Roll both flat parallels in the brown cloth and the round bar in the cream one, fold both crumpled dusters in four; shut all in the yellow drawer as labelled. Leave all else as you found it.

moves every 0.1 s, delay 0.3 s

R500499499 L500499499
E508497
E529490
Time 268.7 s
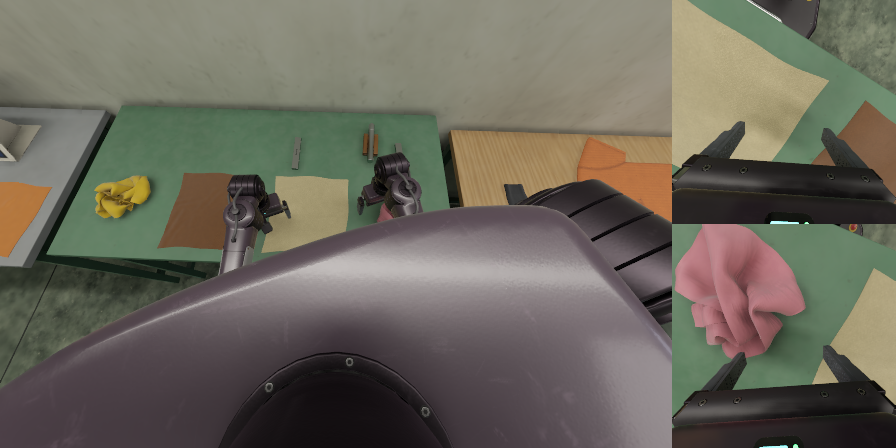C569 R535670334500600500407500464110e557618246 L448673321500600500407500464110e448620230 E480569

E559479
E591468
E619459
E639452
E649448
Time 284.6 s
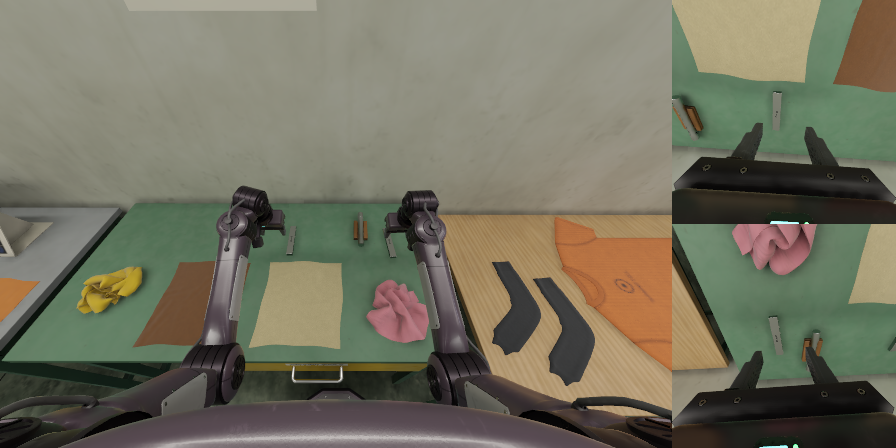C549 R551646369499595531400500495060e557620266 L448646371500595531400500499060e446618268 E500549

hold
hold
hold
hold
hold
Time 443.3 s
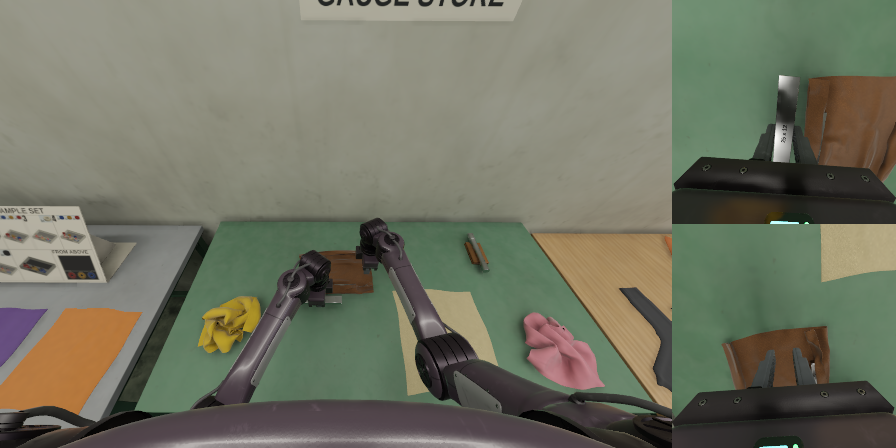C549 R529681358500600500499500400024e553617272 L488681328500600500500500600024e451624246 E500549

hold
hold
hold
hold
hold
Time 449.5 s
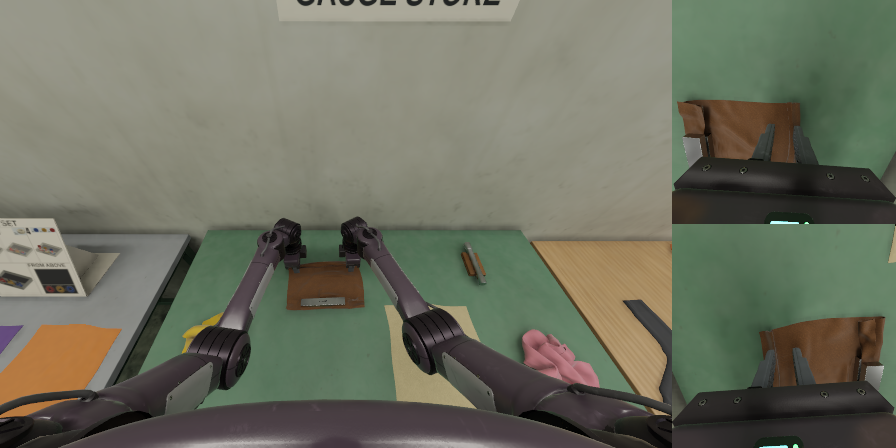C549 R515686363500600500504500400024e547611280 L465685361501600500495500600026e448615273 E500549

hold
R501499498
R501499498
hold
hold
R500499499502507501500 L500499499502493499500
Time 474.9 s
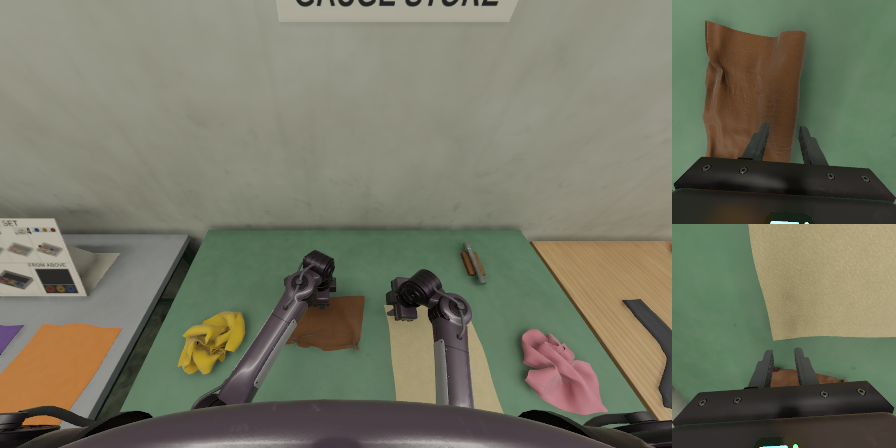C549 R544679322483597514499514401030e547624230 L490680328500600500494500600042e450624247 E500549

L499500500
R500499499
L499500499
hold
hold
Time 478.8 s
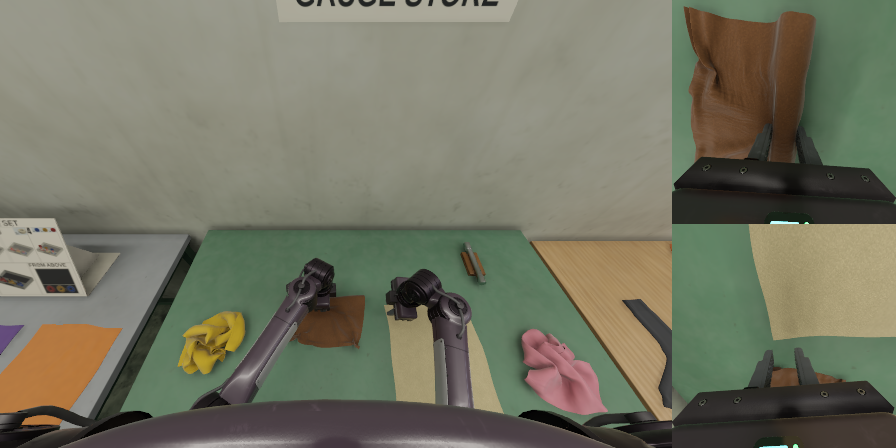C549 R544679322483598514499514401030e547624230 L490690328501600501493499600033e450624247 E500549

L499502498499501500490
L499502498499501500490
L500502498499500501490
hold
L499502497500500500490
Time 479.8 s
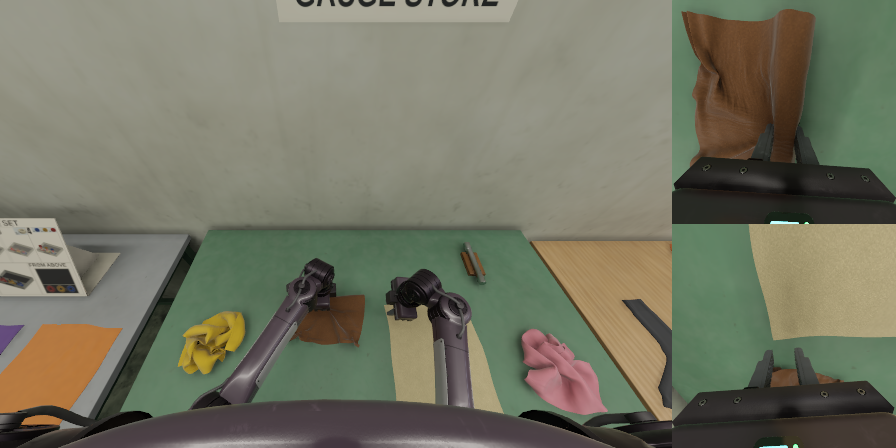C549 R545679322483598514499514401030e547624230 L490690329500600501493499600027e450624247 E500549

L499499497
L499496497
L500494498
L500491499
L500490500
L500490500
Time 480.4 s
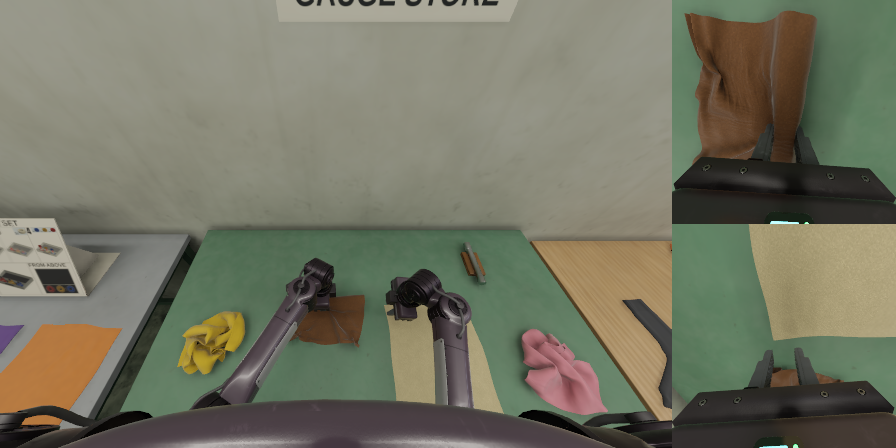C549 R544679322483598514499514401030e547624230 L490689328500600500494500600027e451624247 E500549

hold
L500493500
hold
hold
hold
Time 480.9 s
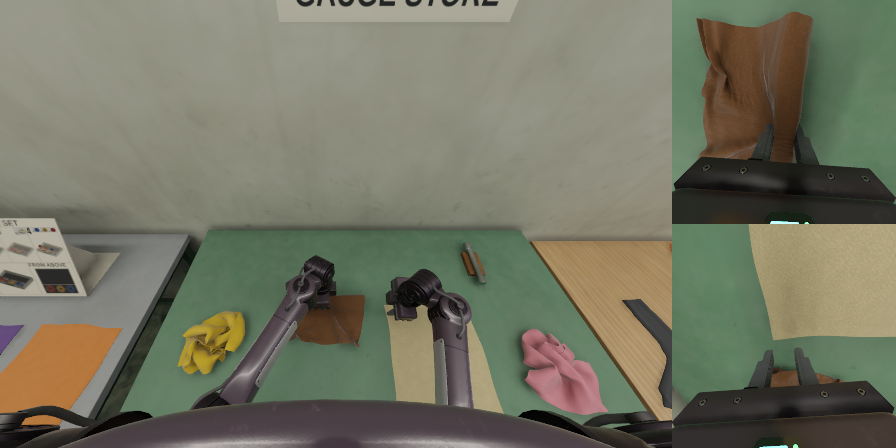C549 R544679322483598514499514401030e547624230 L490686328500600500494500600027e451624247 E500549

hold
L500498498
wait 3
L499490500503500500500
L499484502505500500500
L500482503506500500500
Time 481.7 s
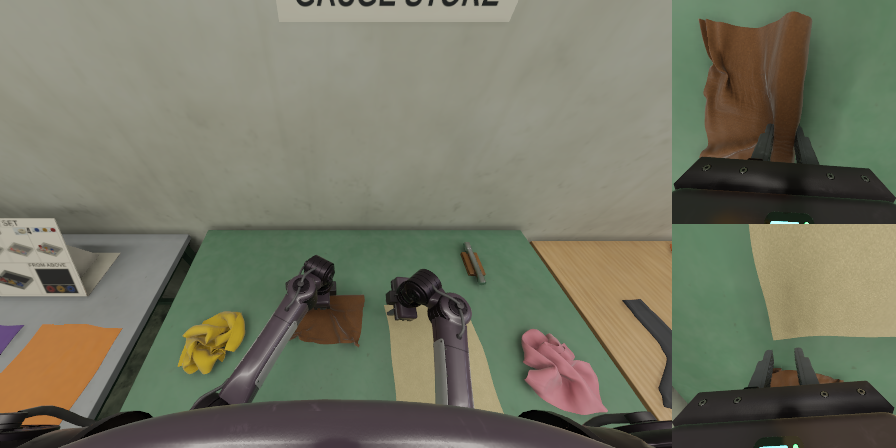C549 R544679322483598514499514401030e547624230 L490686328500600500494500600027e451624247 E500549

L500482503506500500500
L500482503506500500500
L500482503506500501500
L500481503506500501500
L499480503507500500500
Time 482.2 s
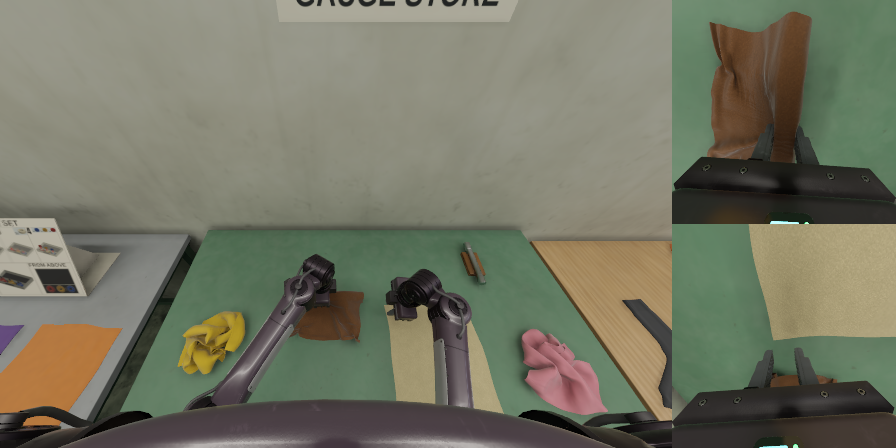C549 R545679322483598514499514401030e547624230 L490679330500600510494490599027e446625245 E500549

L499481503507500500500
L500482502507500500500
L500480503507500500500
L500480503507500500500
L500480503507500500500
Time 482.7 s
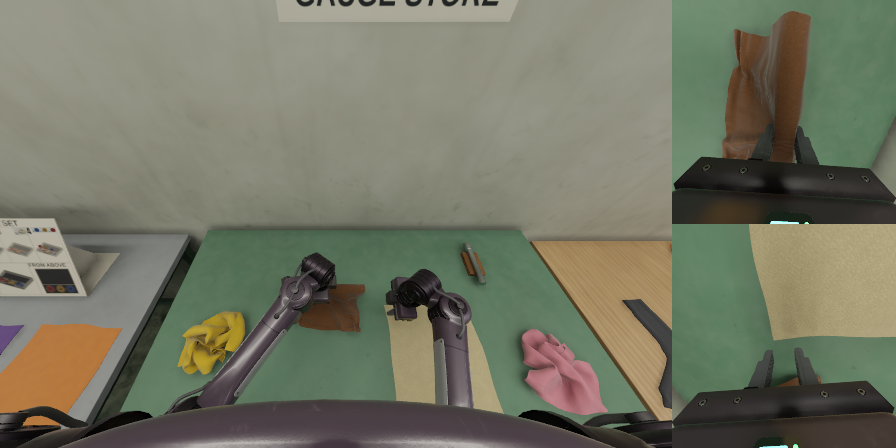C549 R545679322483598514499514401030e547624230 L490670332499598522494478597027e439624246 E500549

L500482503506500500500
L500488501504500500500
L500494499
hold
hold
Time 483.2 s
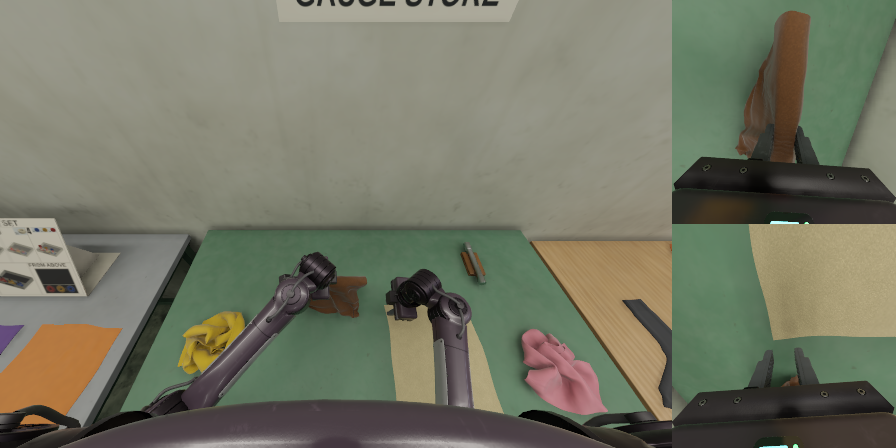C549 R545679322483598514499514401030e547624230 L490661334498594534494466594027e432623248 E500549

hold
hold
hold
hold
hold
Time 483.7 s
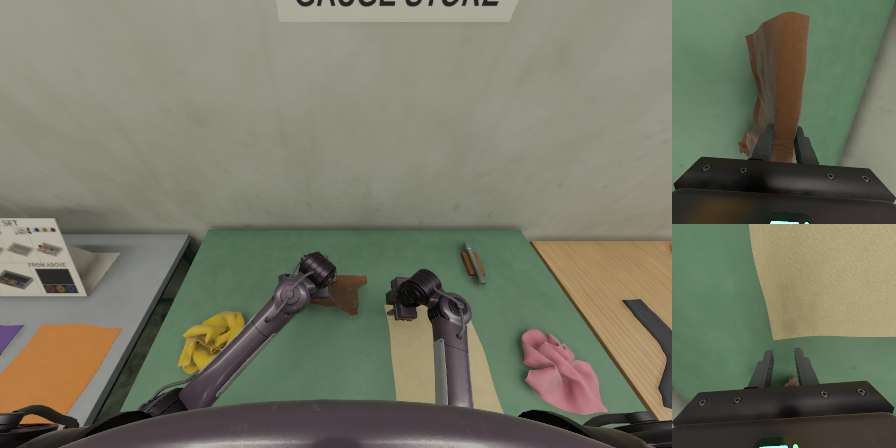C549 R545679322483598514499514401030e547624230 L490661334498594534494466594027e432623248 E500549

hold
hold
hold
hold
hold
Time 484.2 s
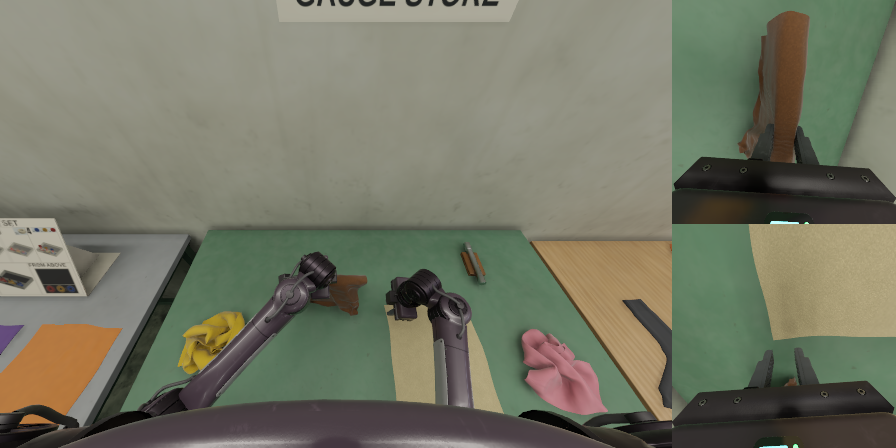C549 R545679322483598514499514401030e547624230 L490661334498594534494466594027e432623248 E500549

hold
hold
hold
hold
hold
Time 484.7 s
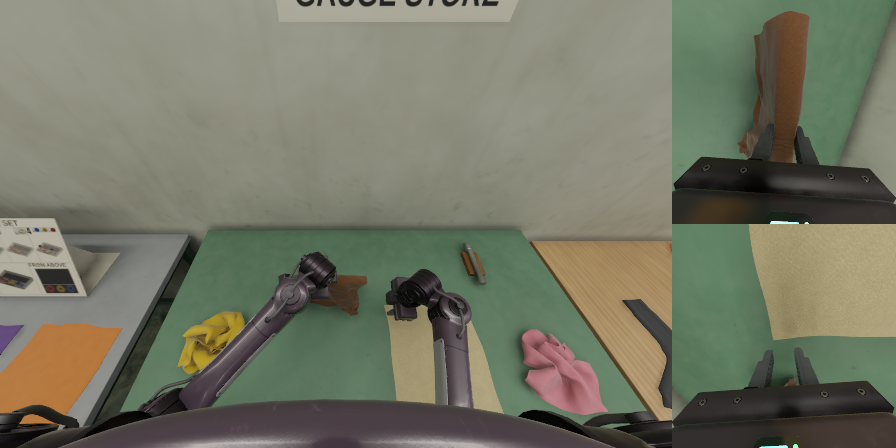C549 R545679322483598514499514401030e547624230 L490661334498594534494466594027e432623248 E500549

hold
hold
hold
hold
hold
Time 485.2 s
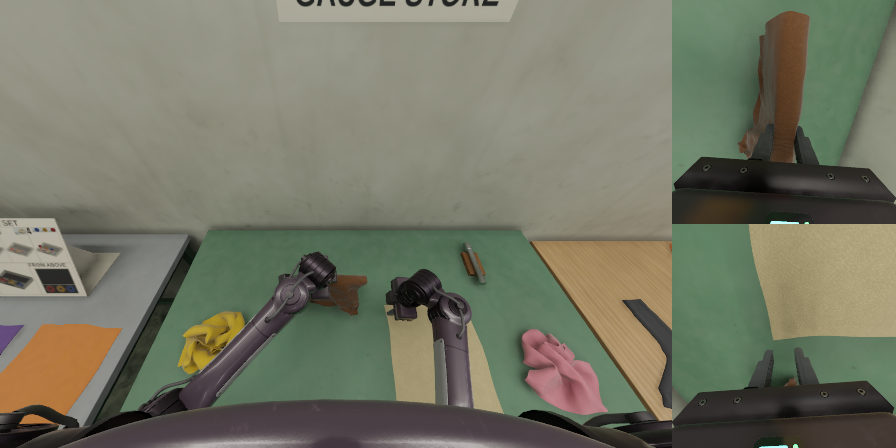C549 R545679322483598514499514401030e547624230 L490661334498594534494466594027e432623248 E500549

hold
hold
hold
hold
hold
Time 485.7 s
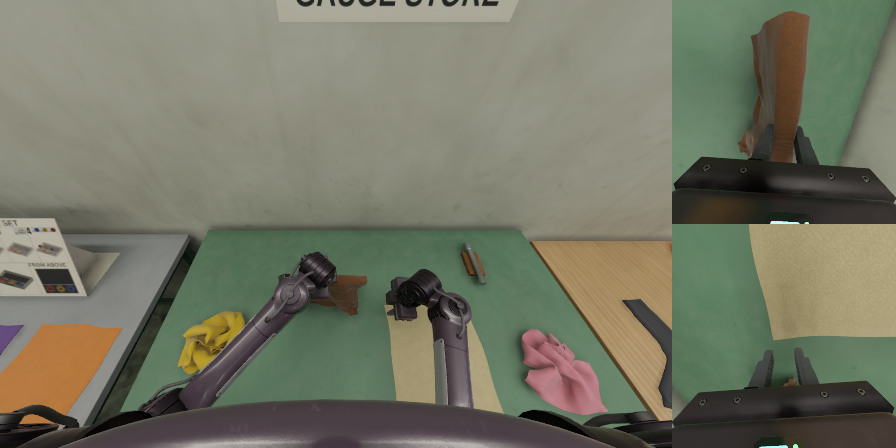C549 R545679322483598514499514401030e547624230 L490661334498594534494466594027e432623248 E500549

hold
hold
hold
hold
L500490500503500500500
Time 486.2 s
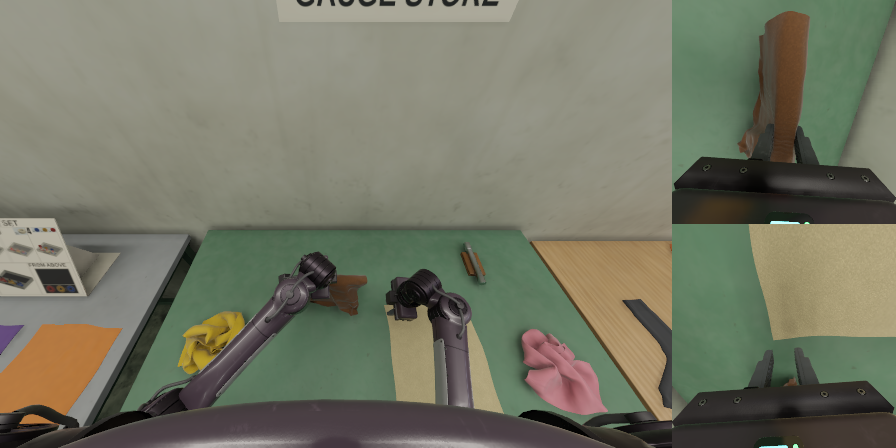C549 R545679322483598514499514401030e547624230 L490661334498594534494466594027e432623248 E500549

L500483502505500501500
L499481503505500501500
L499485502504500500500
L500489500504500500500
L500492499
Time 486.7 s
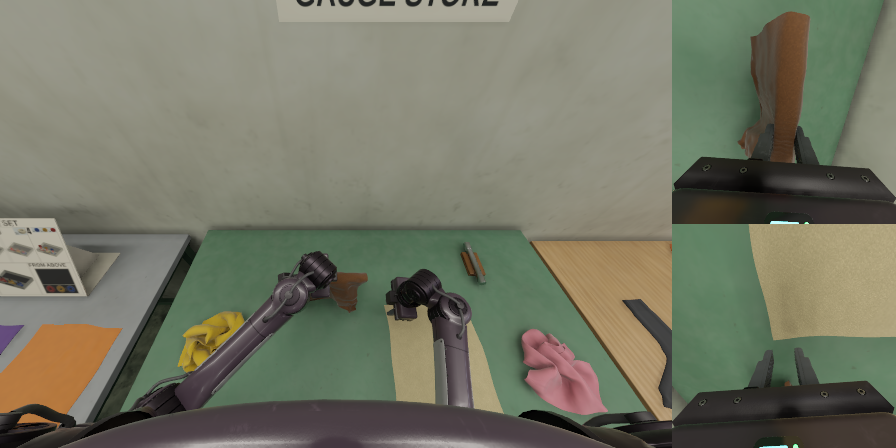C549 R545679322483598514499514401030e547624230 L490656336497592539494461592027e429622251 E500549

L500494499
hold
L500502496499500500500
L500508493498500499500
L500514489496500499500
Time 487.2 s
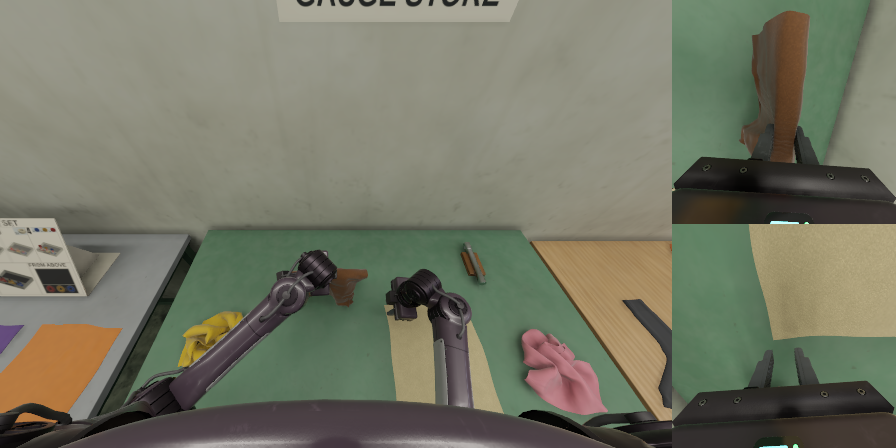C549 R545679322483598514499514401030e547624230 L490654336497591542495458591027e427621252 E500549

L500517486495500500500
L500520482494500500500
L499520479493501500500
L499520476492501500500
L500519475493501500500
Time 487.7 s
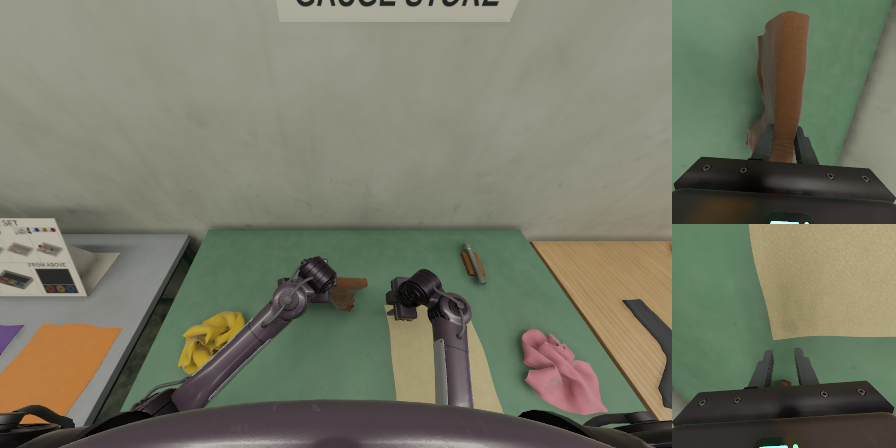C549 R545679322483598514499514401030e547624230 L490663330498594534494466594027e430623246 E500549

L499517477494501500500
L499514479494501499500
L500512481494501499500
L500512481495501500500
L499511482496500500500
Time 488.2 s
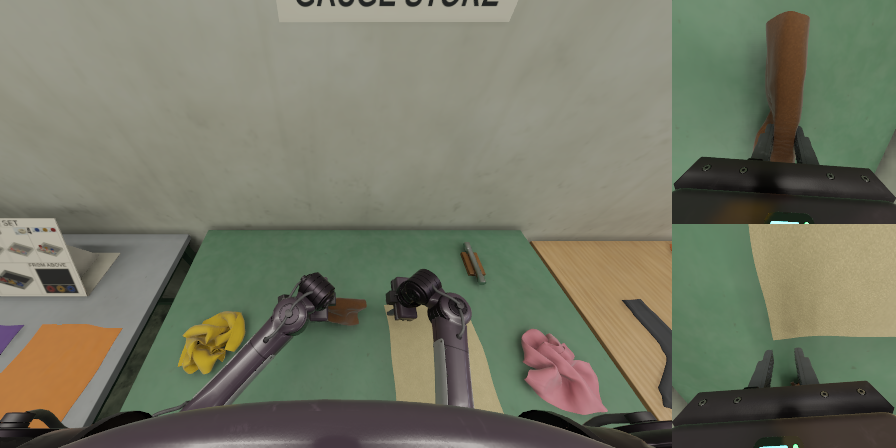C549 R545679322483598514499514401030e547624230 L490675318500598519496481598027e433624237 E500549

L499510483496500500500
L499509483495501500500
L499508484495501500500
L499507485496500500500
L499506486497500500500
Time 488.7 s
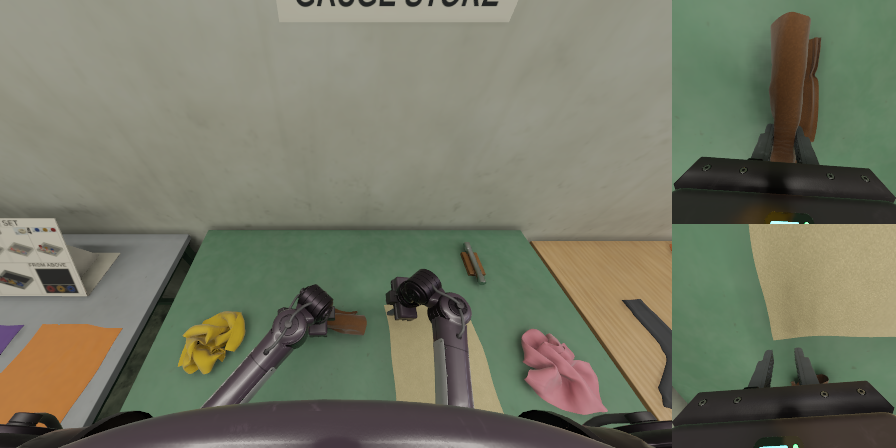C549 R545679322483598514499514401030e547624230 L489682308500600510497490599027e435624231 E500549

L499505487497501500500
L499504488496501500500
L499503488496501500500
L500503489497501500500
hold
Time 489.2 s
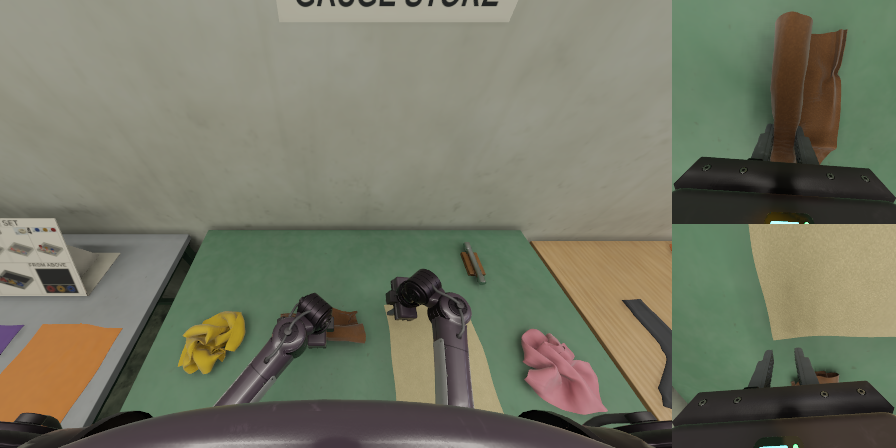C549 R545679322483598514499514401030e547624230 L489686302500600503498497600027e437624227 E500549

hold
hold
hold
L500500498
L500503498
L500502498
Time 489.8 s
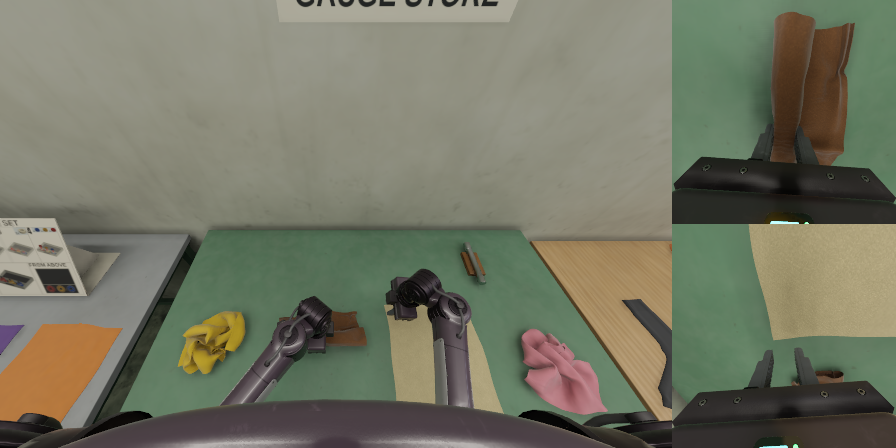C549 R545679322483598514499514401030e547624230 L489688300500600500499500600027e438624225 E500549

L500503498500500500518
hold
L499502498
hold
L499499499
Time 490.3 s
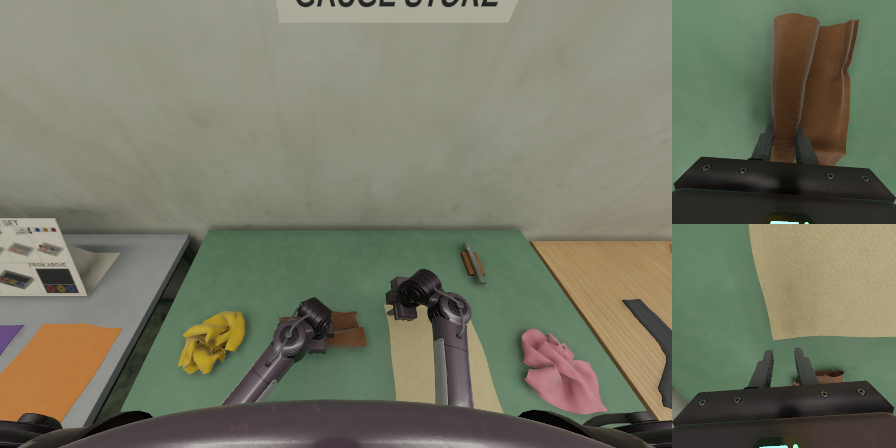C549 R544679322483598514499514401030e547624230 L489690300500600500499500600040e438624226 E500549

R499499500500503500500 L499495499
R498499500500506501500 L499490499
R497500499500509501500 L499485500
R495500498501512502500 L499483500
R495499498501514502500 L499484500
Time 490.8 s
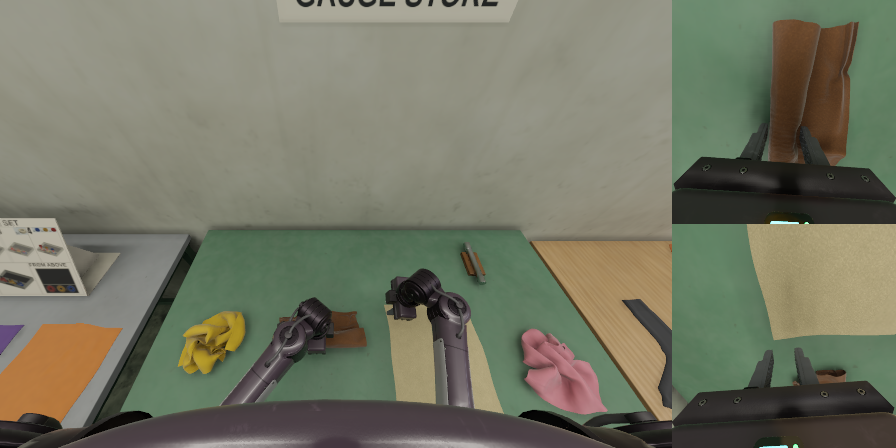C549 R544679322483597515494514401030e547624230 L489688300500600501499499600045e437624225 E500549

R495499499500514502500 L499487499500500500497
R494499499500512502500 L498492501500499500500
R494499499501511501500 L497496502500497500496
R493500499501511501500 L495497504501495499500
R492500499500511501500 L493498504502493499500
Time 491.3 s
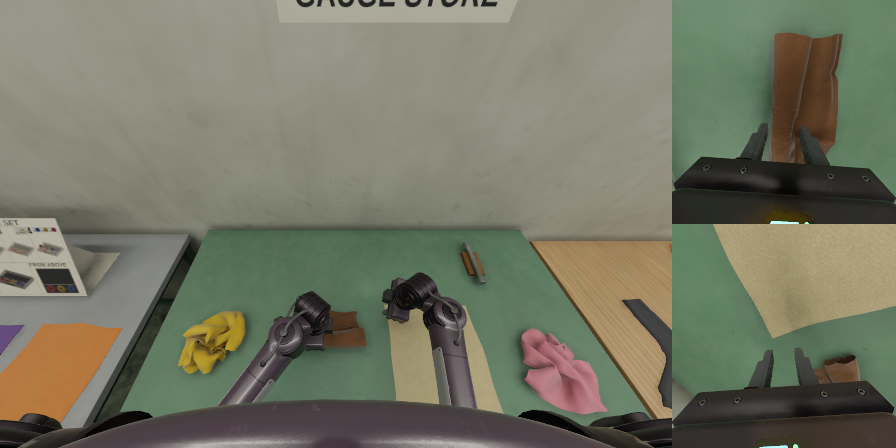C549 R541679322484597519470513406030e551624225 L488680300500600500498500600042e438624225 E500549

R491499499500511501500 L492498505502491499500
R490500499500511501500 L491498506503489499495
R489500499501511502500 L490498507503487499500
R489500499501510502500 L489498508503486499500
R489500499500510501500 L489499508504485499500
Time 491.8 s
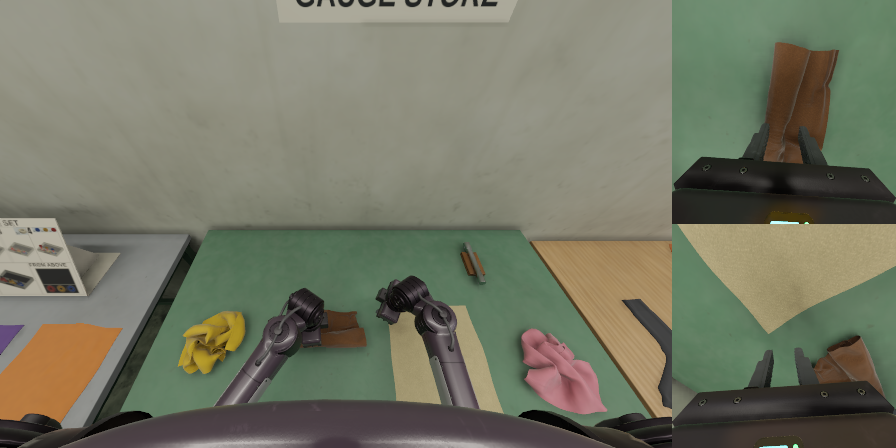C549 R537679322486596523450513414030e559624222 L484679303502600504483496599036e437624223 E500549

R489500499500511501500 L489499508504484498496
R489500499501511501500 L489498509504484498500
R489500499501511501500 L489498509504483499500
R489500499500511502500 L490499509504483499500
R489500499500511502500 L491499508504484498496
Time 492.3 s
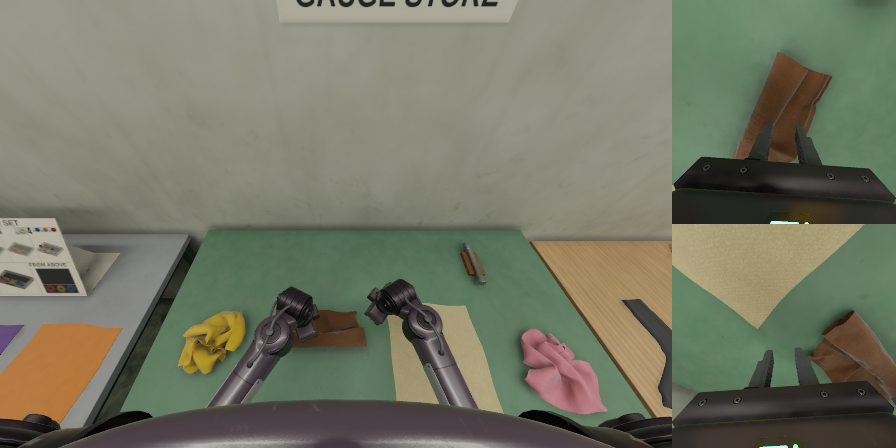C549 R531679322489596526433512427030e566623223 L478679308502599511455491589032e435623222 E500549

R489500499500511501500 L491499508505484498500
R490501499501511501500 L492499506504484499500
R491502500501512502500 L494500506503485498500e502500501
R491501500501512503500 L495501506504486496500e509501496
R491501499502511503500 L496501505504486496500e510501494
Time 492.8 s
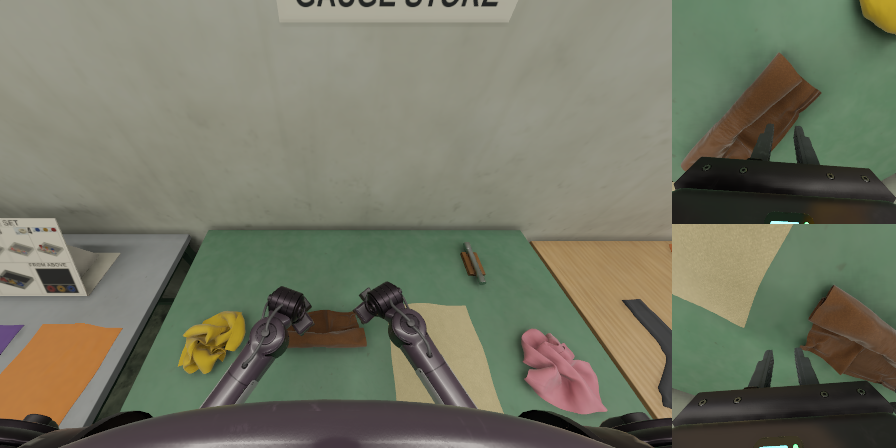C549 R525680322492596528418510443030e571623226 L473679313500598519429487569028e432623222 E500549

R491502499502511502500 L496502505504485496500e509500495
R491503500501512502500 L496503505504484495500e510500495
R491504500501512503500 L496504505504484495500e511500495
R490503500502512503500 L496505505504484495500
R491503499502513503500 L496506505504484495500
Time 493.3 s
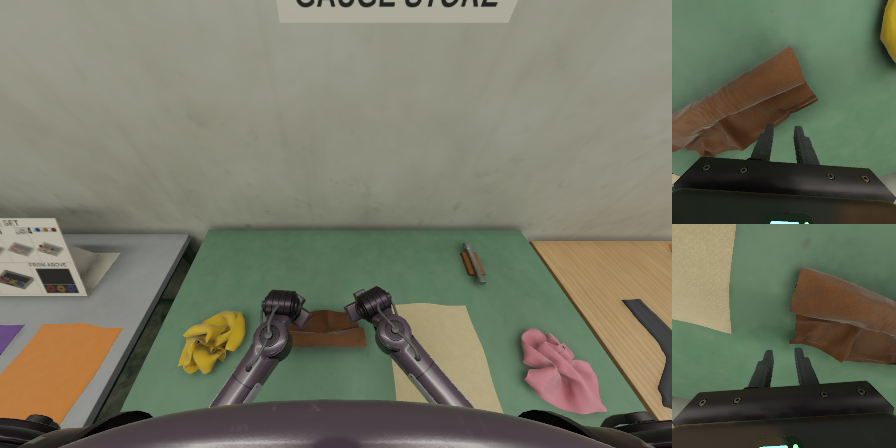C549 R519682322495594532406507466030e574623230 L470680317502596527410490542028e437623219 E500549

R492504499502513503500 L497506505504484496500
R491504500502512503500 L498506505504484496500
R491505500502512503500 L497506505504483495500
R492504500501512503500 L497506505504484495500
R496503499501508501500 L498504502503490497500
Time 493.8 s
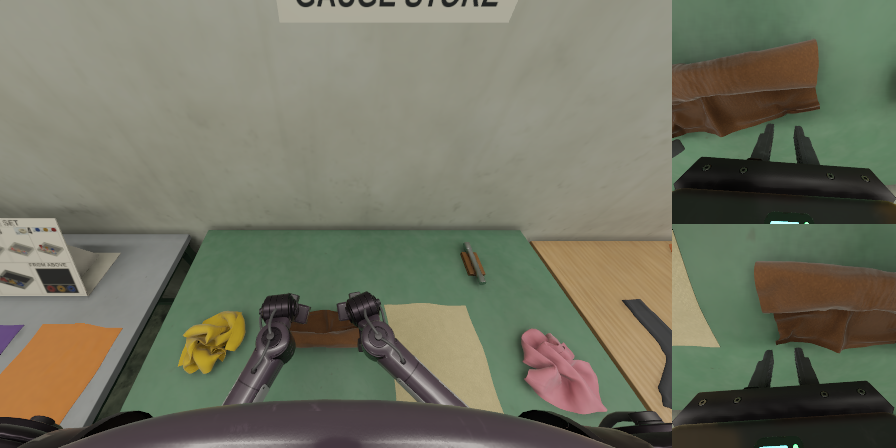C549 R515684323498593536401502488030e573624235 L469683320501594534401496514028e445622217 E500549

hold
hold
R500499499
hold
hold
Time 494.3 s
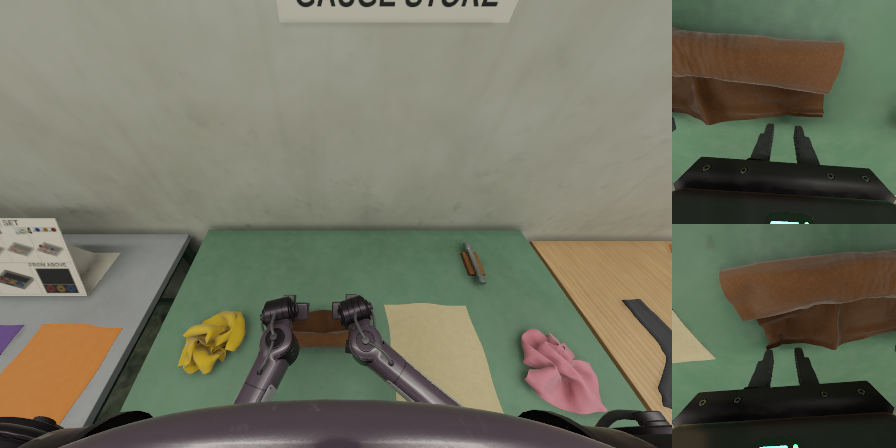C549 R513685323500593538400500499030e572624237 L468685322500593538400500499028e450622215 E500549

L501499500
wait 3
R500504499 L500504497
R500509499 L500508495
R499509499 L500509495
R499508499 L500508495
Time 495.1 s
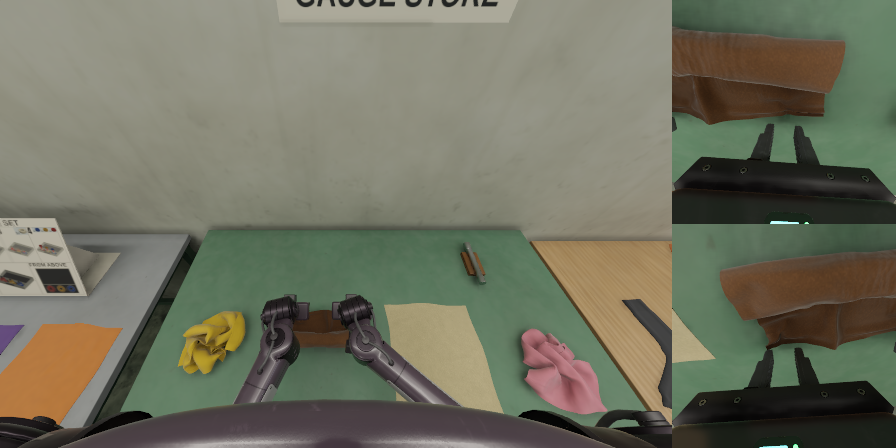C549 R513686323500593538400500499030e571624237 L468686322500593538400500499028e450622215 E500549

R500506499 L500507496
R501505499 L500505497
R500503499 L500503497
R501504499 L500503497
hold
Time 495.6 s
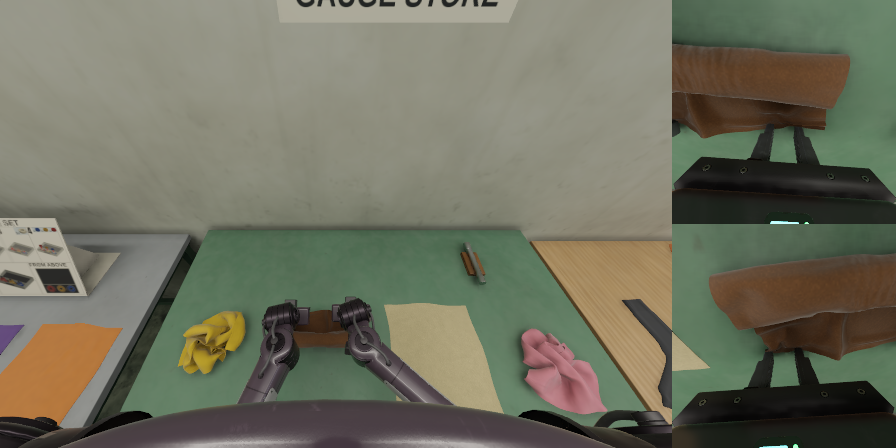C549 R513690323500592538400500499030e570624236 L468690320500592538400500499028e451621214 E500549

hold
R501504499499500500496 L500504497499500500495
hold
R500504499500500500496
hold
hold
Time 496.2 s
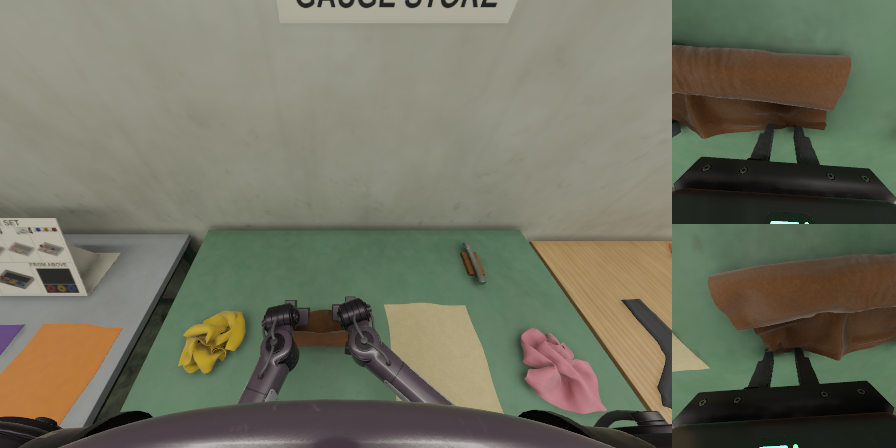C549 R513690323500593538400500499030e569625236 L468690320500592539400501499028e452621214 E500549

hold
R500504499499499500494 L498503498499500501496
hold
R500504499500500500500 L498504498
hold
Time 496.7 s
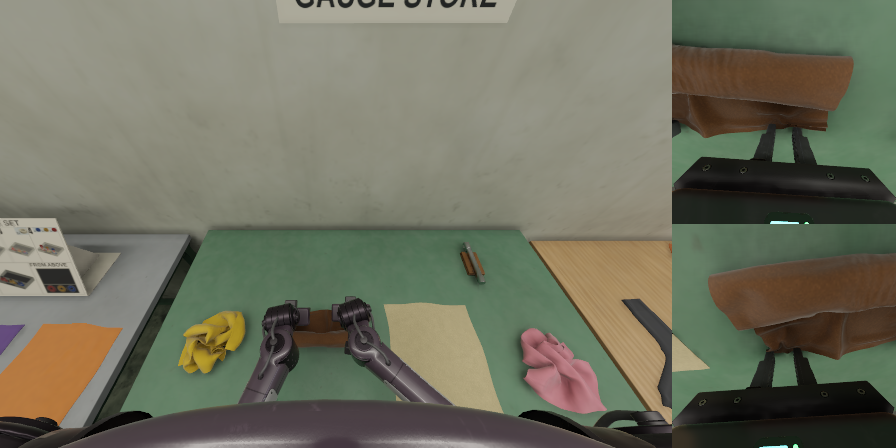C549 R512690323500592538400500499026e569625236 L469690320501592539400501499019e452621214 E500549

hold
hold
R499504499499500500495 L498504498499500501496
hold
R498504499
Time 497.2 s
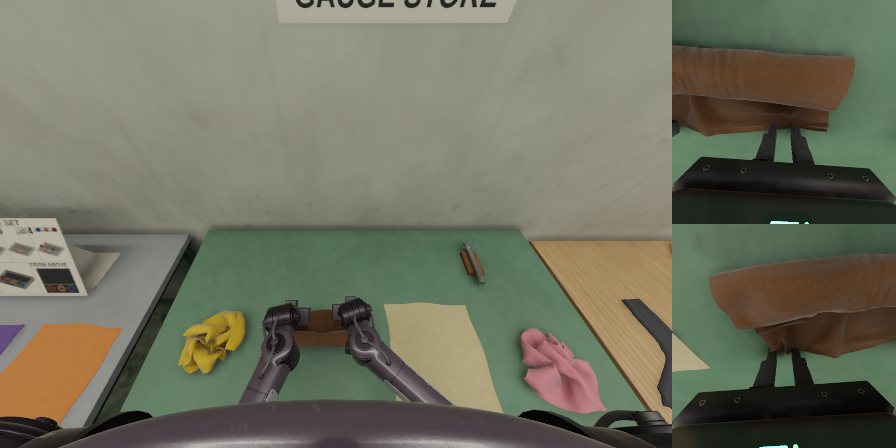C549 R512690324500592538400500499021e569625236 L469690320500592539400501499019e451621214 E500549

hold
hold
hold
R498504499500500500495 L497504498499500500496
L498504498
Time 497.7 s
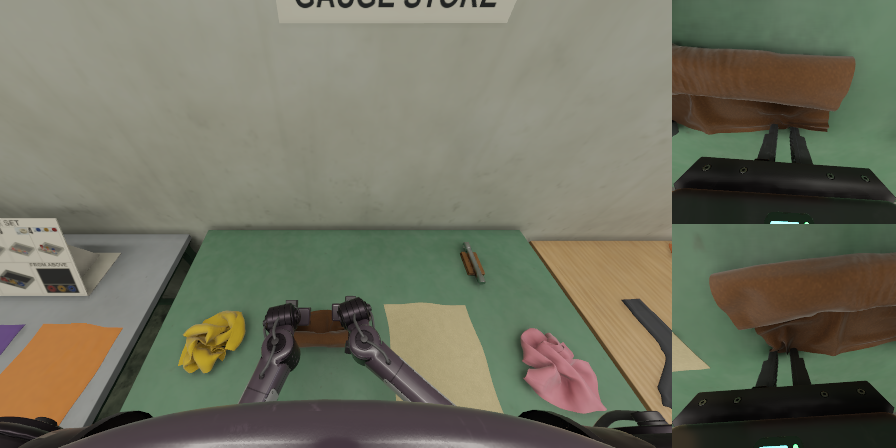C549 R512690324500593538400500499017e568625237 L469690320500592539400501499016e451621214 E500549

R497504499 L497504498499500501500
hold
hold
hold
hold
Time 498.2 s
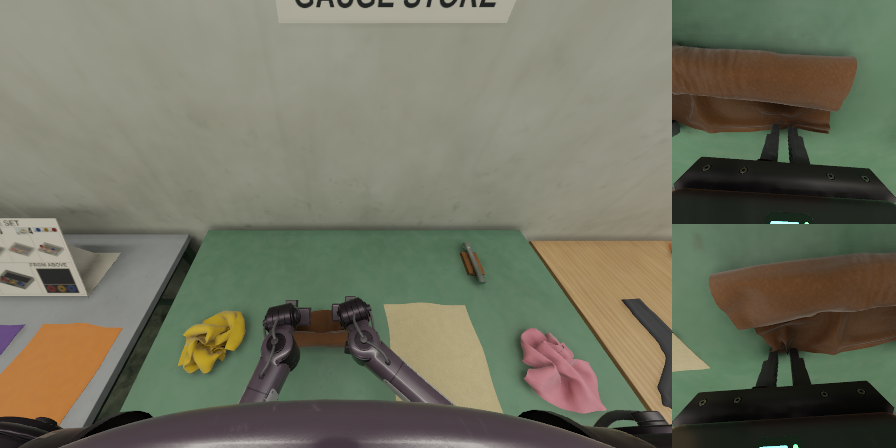C549 R512690324500593538400500499015e568625237 L469690320500592538400501499012e451621214 E500549

hold
hold
R499500500500500500500 L499500500500500500500
hold
hold
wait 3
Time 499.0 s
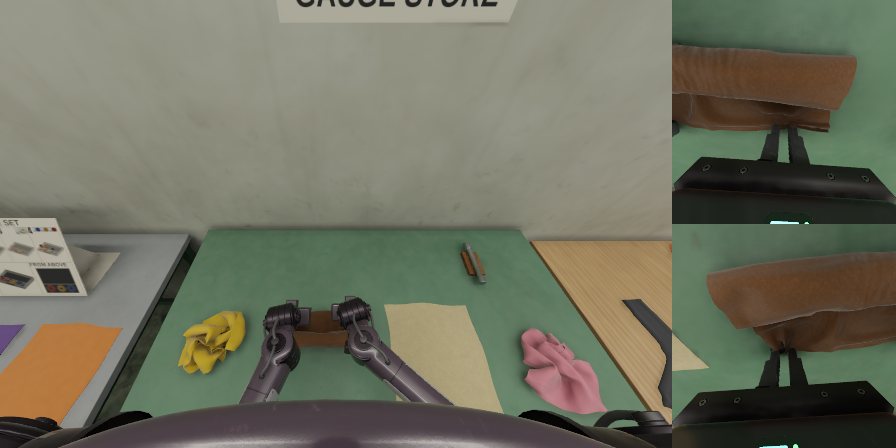C549 R512690323500593538400500499012e569625236 L469690320501592538400501499012e452621214 E500549

R499501499 L499502499
R499503499 L500503498499500501500
R499503498 L500504498
R499504498
hold
R499504498499499500496 L500504498499500500496
hold
R499504498499500500496 L500504498500500501496
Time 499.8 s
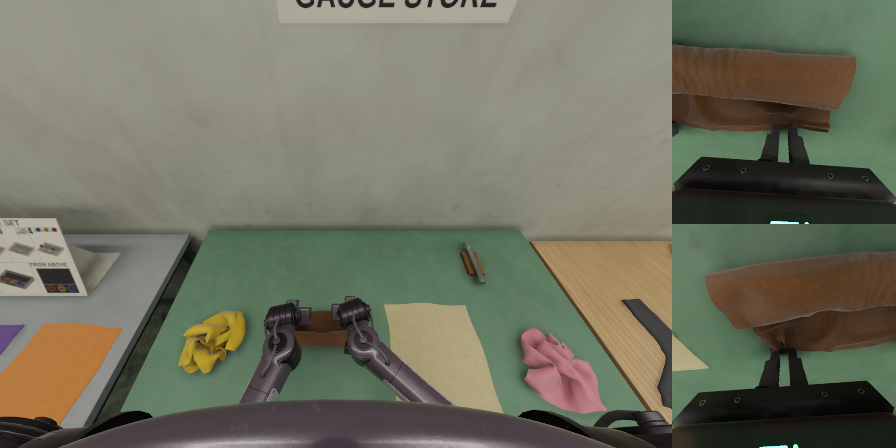C549 R512690324500592538400500500012e569625237 L469690321500592538400500499011e451622215 E500549

L498504498500500501500
hold
hold
R500504498500500500497 L498505498499500500497
hold
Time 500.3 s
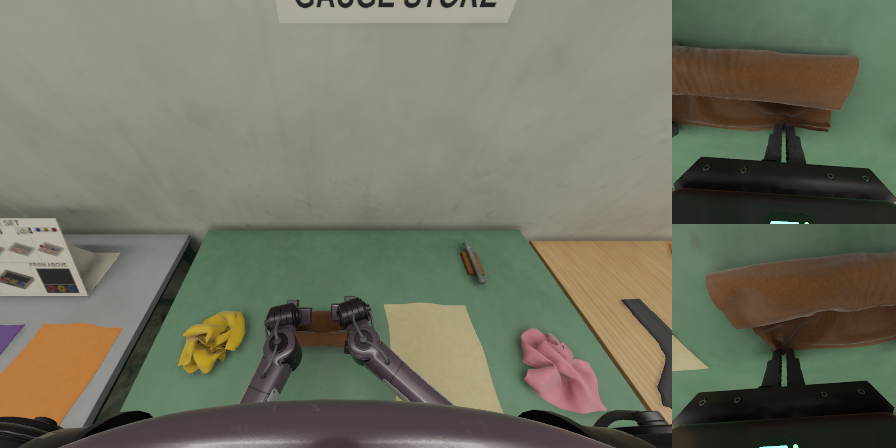C549 R512690324500593538400500499007e568625237 L470690321500592538400500499005e451622215 E500549

hold
hold
R500504499499500500497 L497505498499499501497
hold
hold
R500494496500500499500 L498495496500500501500
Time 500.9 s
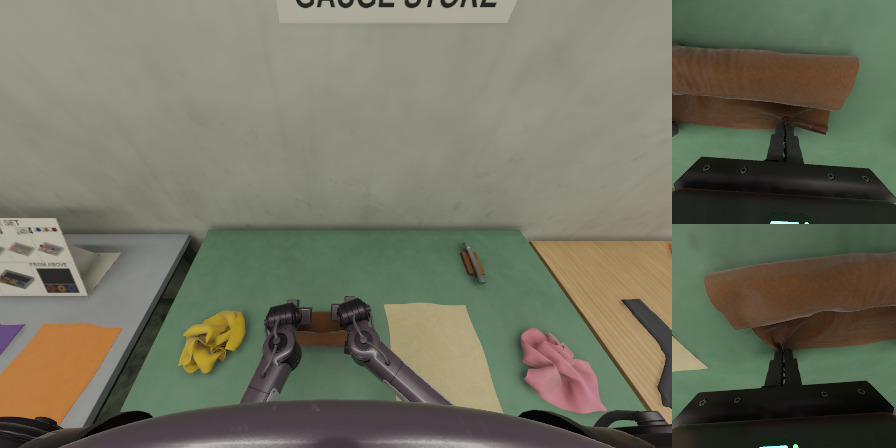C549 R512690324499592538400499499002e568625236 L470690321500592538400501499001e451622215 E500549

R499484493501500499500 L499487494501500500500
R498479491503500500500 L501482493503500500500
R499480489503500500500 L502482490
R501482487503500500500 L501484489502500500500
R500485485502500500500 L500486488503500500500
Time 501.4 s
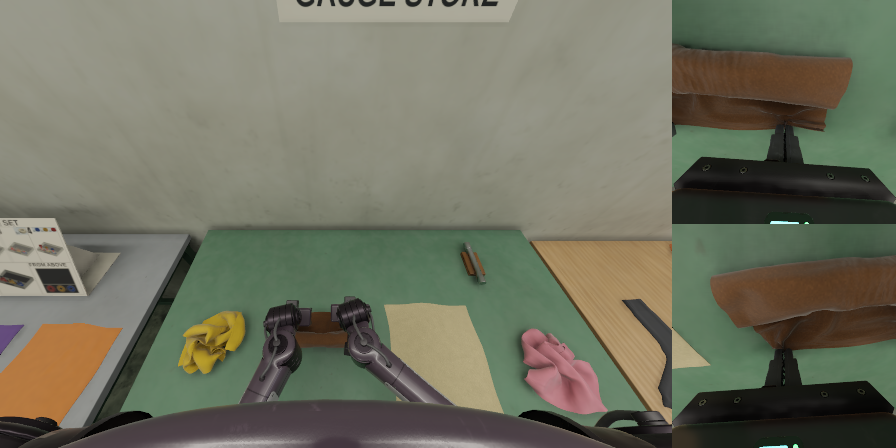C549 R512685320499592540400500499002e573624236 L470685318500592540400500499001e449621211 E500549

R500487484502500499500 L500488486503500501500
R500488482503500499500 L499489485503500500500
R500491480 L500492484502500500500
R500495480501500500500 L500495483
R500499480 L500498483501500500500
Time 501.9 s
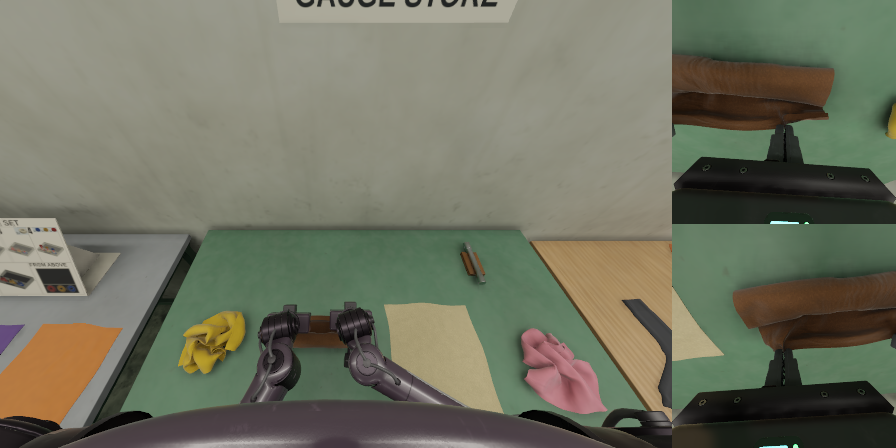C549 R511677314500590544400500499002e582621242 L470678312499590544400500499001e445618204 E500549

R500502480 L500501483
R500504481 L499504484
R500506483 L499504486
R500508486 L500505489
R500509488 L500506491
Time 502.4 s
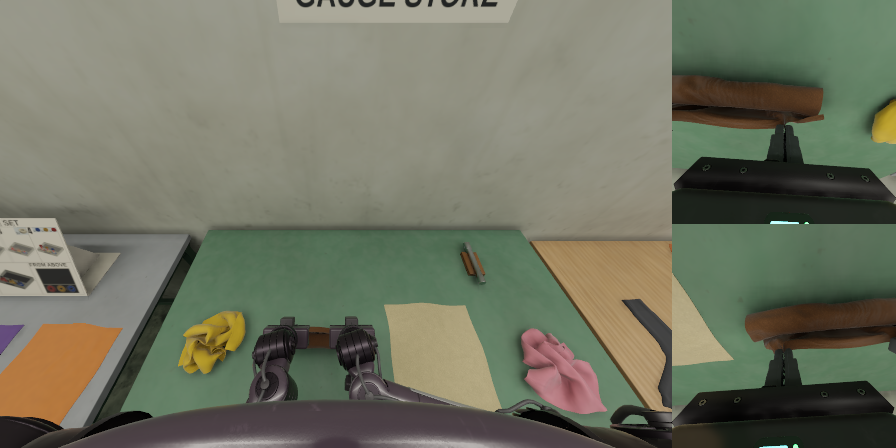C549 R512676302499589546400500499002e586620244 L470677303500589545400500499001e442613197 E500549

R500511491 L500508492
R500511493 L500508493
R500507495 L500505495
hold
hold
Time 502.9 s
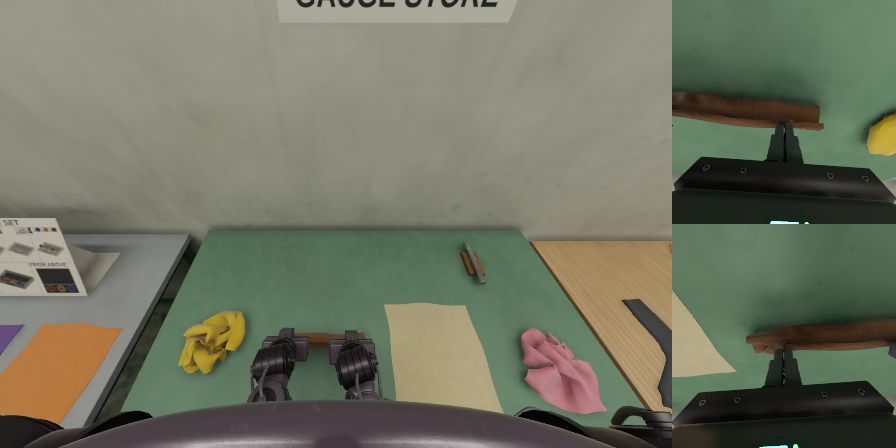C549 R512681297500589545400500499002e586620241 L470681299500589545400500499001e441611193 E500549

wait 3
R500499498
hold
R500500498
hold
hold
